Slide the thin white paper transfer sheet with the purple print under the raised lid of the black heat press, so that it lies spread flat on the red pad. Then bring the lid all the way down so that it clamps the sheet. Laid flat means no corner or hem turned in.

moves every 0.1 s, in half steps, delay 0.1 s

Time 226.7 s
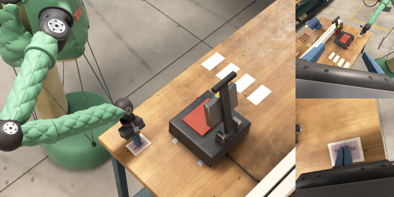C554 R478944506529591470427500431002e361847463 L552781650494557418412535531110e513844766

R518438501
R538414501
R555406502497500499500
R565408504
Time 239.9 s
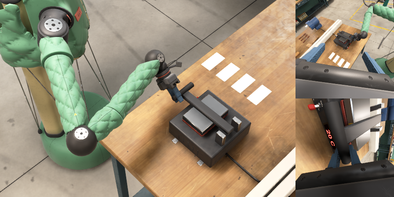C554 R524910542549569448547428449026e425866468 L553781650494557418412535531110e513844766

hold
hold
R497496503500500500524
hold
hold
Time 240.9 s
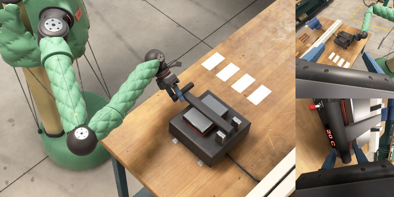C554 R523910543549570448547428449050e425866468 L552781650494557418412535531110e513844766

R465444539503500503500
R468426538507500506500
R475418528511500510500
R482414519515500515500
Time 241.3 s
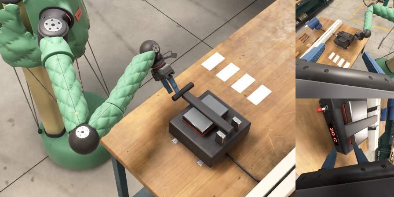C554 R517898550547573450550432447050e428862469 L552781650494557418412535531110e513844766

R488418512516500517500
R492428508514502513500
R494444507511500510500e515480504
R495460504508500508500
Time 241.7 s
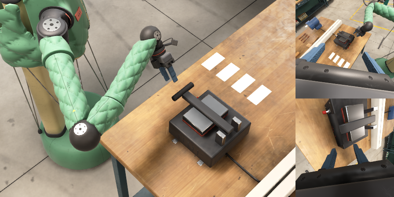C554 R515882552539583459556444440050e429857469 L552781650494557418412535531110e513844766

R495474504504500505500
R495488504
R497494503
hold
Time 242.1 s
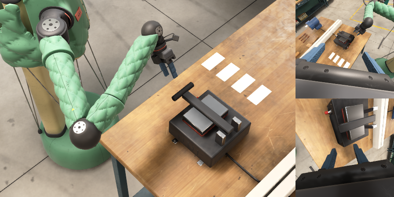C554 R514878552536585461558447438050e429856469 L552781650494557418412535531110e513844766

hold
hold
hold
hold
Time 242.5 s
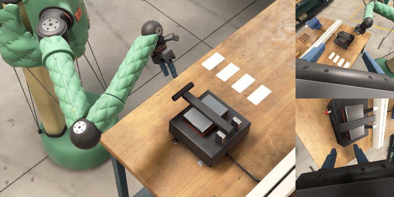C554 R514878552536585461558447438050e429856469 L552781650494557418412535531110e513844766

hold
hold
hold
hold
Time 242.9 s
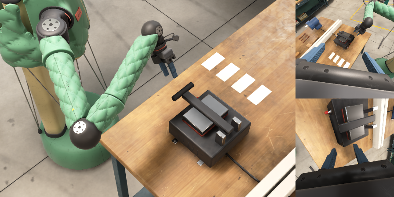C554 R514878552536585461558447438050e429856469 L552781650494557418412535531110e513844766

done
